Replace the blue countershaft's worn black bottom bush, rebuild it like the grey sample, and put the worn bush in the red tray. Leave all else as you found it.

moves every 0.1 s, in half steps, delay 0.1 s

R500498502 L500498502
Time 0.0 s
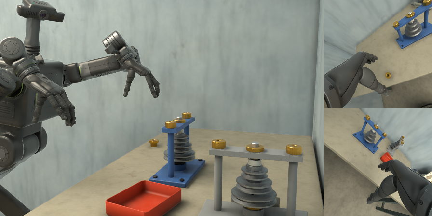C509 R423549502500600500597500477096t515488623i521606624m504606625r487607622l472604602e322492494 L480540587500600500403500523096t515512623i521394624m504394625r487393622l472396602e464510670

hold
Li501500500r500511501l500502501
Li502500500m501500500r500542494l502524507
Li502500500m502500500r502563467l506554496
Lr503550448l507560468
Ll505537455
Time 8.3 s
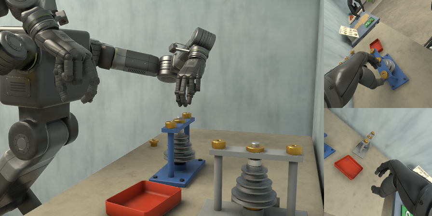C509 R456523434500600500594500465037t515521624i524573626m506573625r490540566l479539560e355478430 L520540533500600500559500581037t515479624i524427626m506427625r490460566l479461560e510518615

L500500502500594498500e512468419
L500498502500594498500e510446426
L500498502500594498500e507428432
L500498502500594500500e503420433
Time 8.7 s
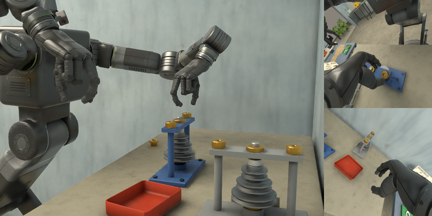C509 R456523433500600500594500465038t515520624i524573626m506573625r490540566l478539560e355477430 L520540533500600500593500537037t515479624i524427626m506427625r490460566l479461560e511513603

L500498502500588500500e498426436
L501498504500558500500
hold
hold
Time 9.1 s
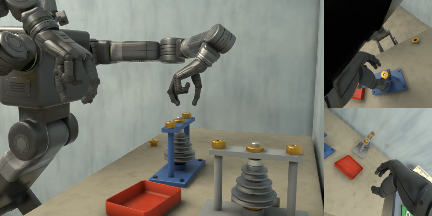C509 R456523433500600500594500465038t515520624i524573626m506573625r490540566l478539560e355478430 L520540533500600500598500480037t515479624i524427626m506427625r490460566l479461560e511500591

hold
hold
hold
L498498500
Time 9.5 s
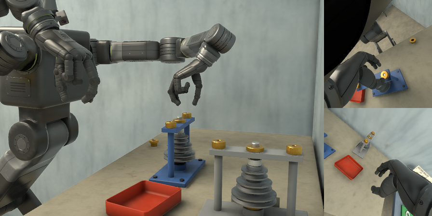C509 R456523434500600500594500465038t515520624i524573626m506573625r490540566l478539560e355478430 L520540533500600500598500480037t515479624i524427626m506427625r490460566l479461560e511500591

R499496504 L498498502
hold
R499496504
hold
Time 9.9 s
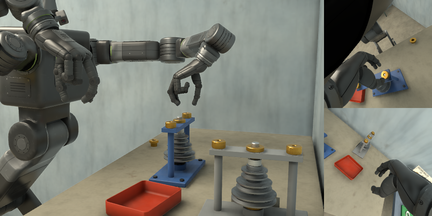C509 R456523434500600500594500465038t515520624i524573626m506573625r490540566l478539560e355478430 L520540533500600500598500480037t515479624i524427626m506427625r490460566l479461560e511500591

hold
R500498502
R502500502502502498500
R503506505506504499500e502516492
R507512506513508499500e507528487
R512518509517510498500e512542482
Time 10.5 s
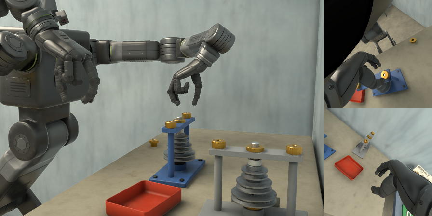C509 R456523434500600502593500464038t515520624i524573626m506573625r490540566l478539560e355479430 L520540533500600500598500480037t515479624i524427626m506427625r490460566l479461560e511500591

R518522510521512497500e515550481
R525528518525514497500e526560477 L500498502
R533532528527514498500e539570474
R543534538529514500500e551572474
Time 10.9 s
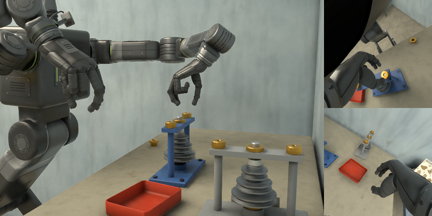C509 R461529437503598519589505456038t515520624i524573626m506573625r490540566l478539560e361492424 L520540533500600500598500480037t515479624i524427626m506427625r490460566l479461560e511499591

R551532548530512503500e566572472
R558534560530510505500e579568477
R566528570525508506500e594556482
R570522583521506509500e608542485
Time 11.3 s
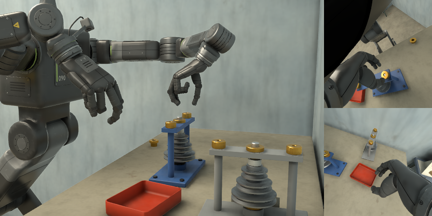C509 R471536448504592538585517451038t515520624i524573626m506573625r490540566l478539560e377506419 L520540533500600500598500480037t515479624i524427626m506427625r490460566l479461560e511499591

R572516592516504512500e623532492 Le500496500
R570510600509502514500e633518501
R565504603503502515500e637500512
R559500601495502513500e631482519
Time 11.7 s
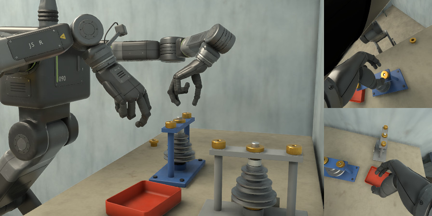C509 R486539466497588547582529451038t515520624i524573626m506573625r490540566l478539560e402510419 L520540533500600500598500480037t515479624i524427626m506427625r490460566l479461560e511499592

R554494598487502511500e631466529
R548490589480504508500e623452538
R540488579474506506500e613442546
R534486567471506502500e601434553
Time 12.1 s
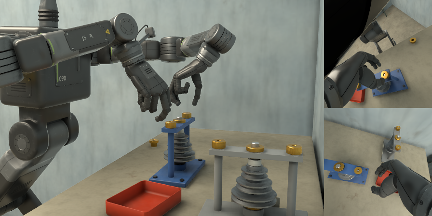C509 R495539482491591540579531447038t515520624i524573626m506573625r490540566l478539560e422504424 L520540533500600500598500480037t515479624i524427626m506427625r490460566l479461560e511499592

R530484558467508499500e585432552
R525482544468508495500e572434555
R521480533471508493500e556436551
R519482527473508492500e546440551
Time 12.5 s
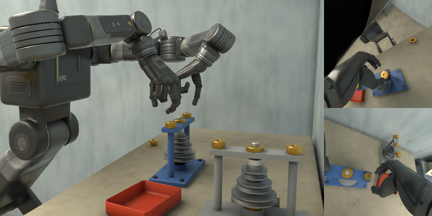C509 R502537493493598521576519438038t515520624i524573626m506573625r490540566l478539560e439491434 L520540533500600500598500480037t515479624i524427626m506427625r490460566l479461560e511499592

R516480520475508492500e537450545
R510486512479506493500e527462537
R507488508485504495500e517472526
R503492505491502496500
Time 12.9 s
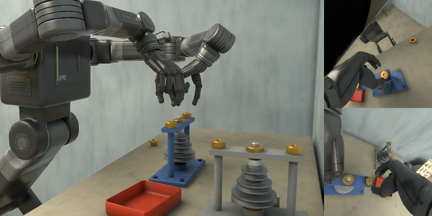C509 R506534496498600504573504432038t515520624i524573626m506573625r490540566l478539560e447481443 L520540533500600500598500480037t515479624i524427626m506427625r490460566l479461560e511499592

R500496502497502497500
hold
hold
hold
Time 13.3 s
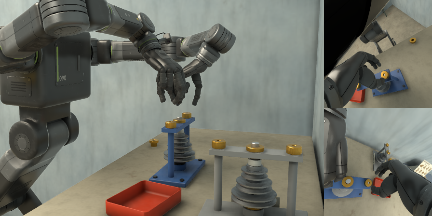C509 R506533496500600500572500431038t515520624i524573626m506573625r490540566l478539560e448478445 L520540533500600500598500480037t515479624i524427626m506427625r490460566l479461560e511499592

R500520502 L498510500
R500540502 L500522500498500500500e500502502
R500560500 L500532500e500498502
R500564500 L502532500e500494500
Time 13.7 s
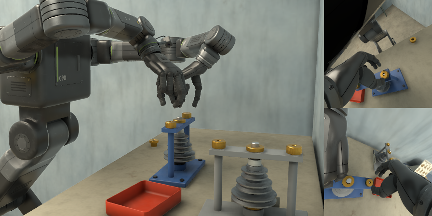C509 R506537496500600500572500431038t515520624i524573626m506573625r490540566l478539560e449480445 L520542533500600500598500480037t515479624i524427626m506427625r490460566l479461560e511499592

R500558502 L500530500e501498496
R498542502 L498524502e500500498
R498520502 L498512502e500500498
R498506502 L498504502e501500496
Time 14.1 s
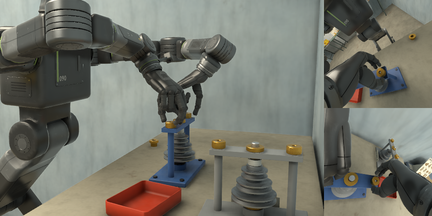C509 R507548496500600500572500431038t515520624i524573626m506573625r490540566l478539560e451487445 L521548532500600500598500480037t515479624i524427626m506427625r490460566l479461560e511498592

R498500502 L498500502
Rt500503500i500497500m500498500 Lt500497500i500503500m500503500
Rt500505500i500494500m500496500 Lt500495500i500505500m500505500
Rm500496500 Lt500495500i500505500
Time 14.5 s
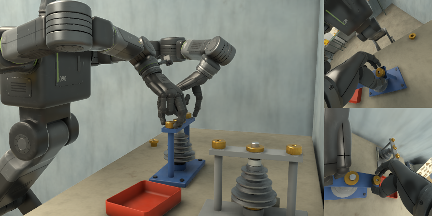C509 R507549496500600500572500431037t515521624i524573626m506573625r490540566l478539560e451487445 L520549533500600500598500480036t515479624i524428626m506428625r490460566l479461560e511498592

Rt500504500i500494500m500496500 Lt500495500i500506500m500505500
Rt500504500i500495500m500496500 Lt499496500i500505500m500505500
Ri500499500m500496500 Lt500496499i500502499m500502499r500500499
Rt500506499i499495499 Lt502478493i499510497m500509496r500500498l500500498
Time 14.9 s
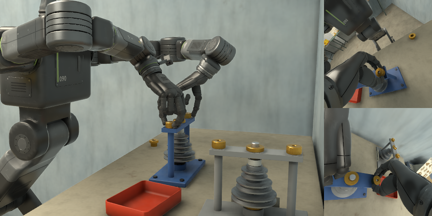C509 R507549496500600500572500431026t515526624i524566626m506567625r490540566l478539560e451487445 L521549532500600500598500480025t515474625i524434626m506434626r490460566l479461560e511498592

Rt502522493i498487496m500491496r500500497l500500498 Lt504463483i498517493m500516492r500500497l501500497
Rt503532487i498482493m500486493l501500497 Lt505460481i497519493m499518492r500500497
Rt503529488i498484494m500488494r500500497 Lt504460481i497520492m499519491r500500497l501499497
R498498502500500500500t503529489i498484495m499487495r500500497l501501497 Lt504462482r500500497
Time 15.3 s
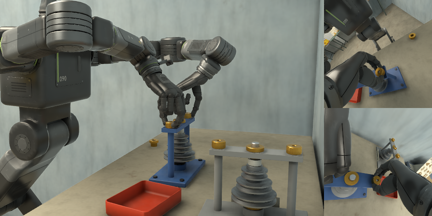C509 R507549496500600500572500431021t515528624i524564625m506565624r490540564l479539558e451487445 L521549532500600500598500480021t516471624i524436625m506435624r490460563l479461557e511498592

Rt503527490r500500497 Lt504465485i497518494m501517493r500500497l500500498
Rt503526491i497485496m499488496r500500497l500500498 Lt503470487i497515495m501514494r500500497l500500498
Rt503523493i497487496m500490497r500500497l500500498 Lt502475491i497512497m500511496l500500498
Rt503519494i498489496m500492497l500500498 Lt502480493i498510497m500509496r500499497l500499498
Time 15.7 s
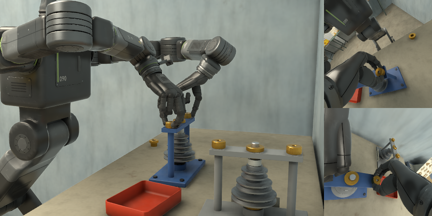C509 R507549496500600500572500431021t515528624i525564626m505565625r490540560l479540555e451487445 L521549532500600499598500480021t515471624i524436625m506435625r490460560l479460554e511498592

Rt502515496i498491497m500494498r500501497l500501498 Lt502484495i498508498m500507498l500499498
Rt502512497i499492498m500495498l500501498 Lt501487496i499506498m500505498
Rt502511497i498493498m500496498 Lm500506498r499499499l500499499
R498498502t502512497i499492498r499501499l500501499 Lt502484496i499507498l500499499
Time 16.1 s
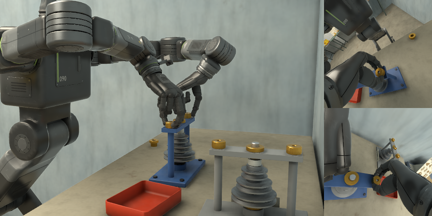C509 R507549496500600500572500431022t515528624i524565626m506565625r491541557l478541552e451487445 L521549533500600500598500480022t515472624i524436625m506435625r491459557l478459552e511498592

Rt502514496i498491497m500494498 Lt503478493i498510497m500510496r499498499
R496498501t502518495i498489497m500492498r499502499 L496496501t503471490i498514496m499513495
Rt503519494i498488496m500492497 Lt503471489
Rt503520494 Lt503470489
Rt503522493i498487496m500490496 Lt503473491i497512496m500511496
Rt503520494m500491497 Lt503476492i498511496m501510496
Rt503522493i498486496 Lt503479494i498509497m501508497
R498498502500492500500t503525491i498485495m500489496 L496496501500492500500t502484496i499507498m500506498
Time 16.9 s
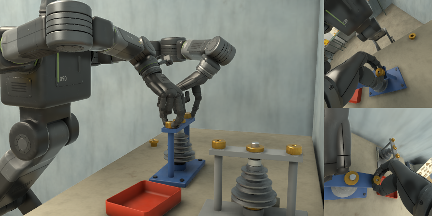C509 R507549496500600500572500431022t515528624i524565626m506565625r490543556l478542551e451487445 L520549533500600500598500480021t515472624i524436625m506436625r490457556l478458551e511498592

R498498502500476500500 L498496502500478500500t502485496i499506498m500505498
R498498502502448500500t502521493i497487495m500491496e463498463 L498498502500450500500t502486496i499505498m500504498
R498498502502416500500t501515496i498490497m500493498 L498498502500416500500t502487497i499505499
R498498502500394500500m500494498e426506436 L498496502500392500500t502485496m500505498e503502599
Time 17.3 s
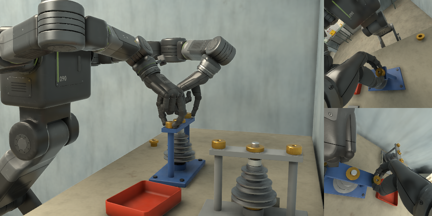C509 R507549496500600500587501450021t516529624i524565625m506565625r490543556l478542551e448487442 L520549532500600500600500503022t516473624i524436625m506435625r490457556l478458551e512499596

R496498501500388500500t501515496 L498496502498386502500t502479494i498509498m500508497
R496498501500392500500t502517495i498489497m500493498e439486462 L498496502498394502500t503478493i498510497m500509497e489488604
R498498502502406498500t502519494i498488496m500492497e459464483 L498498502498408502500
R498498502502418498500t502520494i498487496m500491497 L498496502500420500500t503481494i498509497m499508497
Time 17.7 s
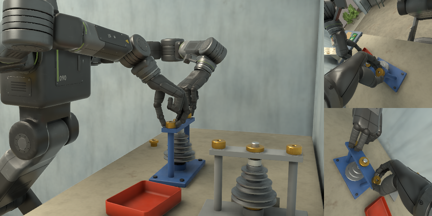C509 R506549496499600499598501522022t516528624i524565626m506566625r490543556l478542551e434487431 L520549533500600500571500570022t515472624i524436625m507435625r490457556l478458551e511499616

R498498502502424498500 L498496502500424500500t503483495i498508497
R498498502500424498500t502518494i498488497m500492497 L498496502500424500500m500507497e485470548
R498498502500426500500i498489497e511532498 L498498502498424500500e483452541
R497498503500426500500t501514496i498491497m500495498 L498498502500426500500t503480494i499510497m500509497
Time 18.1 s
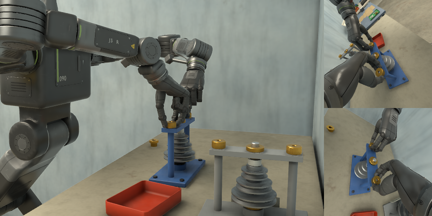C509 R507549496500600500573500568022t516528624i524564626m506565625r490543556l478542551e431486430 L520549533500600500526500596022t515472624i523436625m506435625r490457556l478458551e509494628

R497498503500426500500t500513496 L498496502500428500500t504478493i499511497m500510496
R497498503500428500500 L498498502500428500500t504476492i498512497m499511496
R498498502500428500500t501518495i499490497m500494498e538530523 L498498502500428500500t504477492
R498498502500424498500t501521494i499489497m500493498 L496498501500426500500t504478493i498511496e502496490
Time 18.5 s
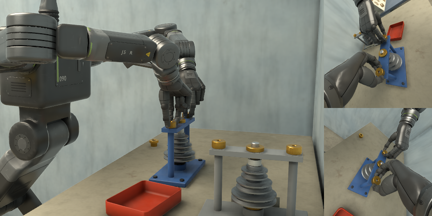C509 R507549496499600500526500596022t516527624i524564625m506565625r490543556l478542551e437495432 L520549533500600500471500596021t515471624i524435626m505435625r490457556l478458551e505481632

R498498502500418498500t502524492i498488496m500492497 L498498502500420502500t504480494i498511497m500510497e512538490
R497498503500412500500t502522493 L498498502500412502500t504482495i498510497m501509497
R497498503500402500500t502524492i498487496m500491496 L498498502500400500500t504483495i498509497
R497498503500390500500t502526491i498486496m500491496e575504578 L498498500500388500500t502485496i499509497m500508497e522520421
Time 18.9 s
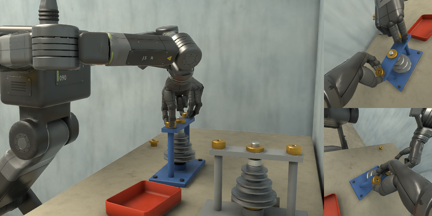C509 R507549496500600500468500595021t516528624i524564625m505564624r490543556l478542551e449499442 L520549533500600500423500564022t516471624i524435626m506435625r490457556l478458551e508486627

R497498503500384500500t501528490i498485495m500490496 L498498500500382500500t502486496i499508497m500507497
R497498503498390500500t501521494i498489497m500493498 L498498502502388500500t502489497i499506498m500505498e516498393
R497498503498430500500t500507498i499497499m500498499 L498496502502430500500t501496499i499502500m500502500
R498498502498484500500t499500500i500501500m500501500 L498496502502484498500t501500500i500499500m500499500
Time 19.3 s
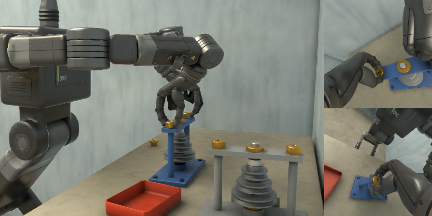C509 R507549496500600501417499556022t517527624i524564626m505563625r490543556l478542551e459499454 L520549532500600499400500504022t516472624i524435625m506435625r490457556l478458551e511487613

R498498502498546500500t499499500i500501500m500502500e480498471 L498498502502546500500t501501500i500498500m500499500e497498540
R498498502498592500500t499499500i500502500m500503500 L498498502502590500500t501501500i500498500m500498500
R498498500498614500500t500499500i500502500m500503500e434498418 L498498502500612500500t500502500i500498500m500498500
R498500500500618500500t500497499i500506499m500504500r500499501l500499501 L498498502500616500500t499504500i500495500m500495500r500501501l500501501
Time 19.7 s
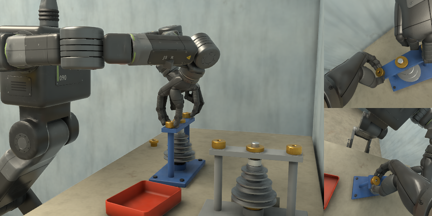C509 R507549496500600500442500581027t516524625i524566626m505566625r490543556l478542551e456498450 L520549533500600500408500539027t517474625i524433625m506433626r490457556l478458551e510486617

R498498500500606500500i500505500m500504501r500497503l500500503 L498498502500604500500m500496500r500503503
R498496500500594500500t499498500m501503501r500498506l500499504e436486445 L500498502498592500500t499502500i500498500r500502506l501502505e482490543
R498496498500584500500t499500500r500499504l501497504 L500498500498584500500l501501503
R498498498500580498500r500500503l501498504e447468464 L502496500498580500500l501501506
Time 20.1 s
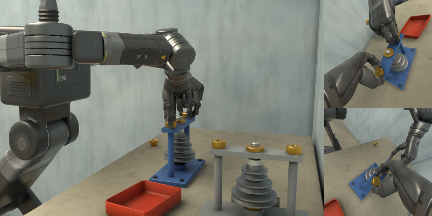C509 R507549496499600500515500599035t515521624i524571626m506571625r490540561l478540555e440496434 L520549533500600500460500592034t516478625i524429625m506428626r490460561l478460555e506487632

R498500500500578498500t500501500m500501500r500500502l501499504e457456474 L500498500498578500500r500500502e503536503
R498498502500578498500r500500502 L500498500498578500500r500500502l500501504e510558492
R498496502500576500500r500500502 L498498502498578500500r500500502
R498496502500574500500r500500502 L498498502500576500500r500500502
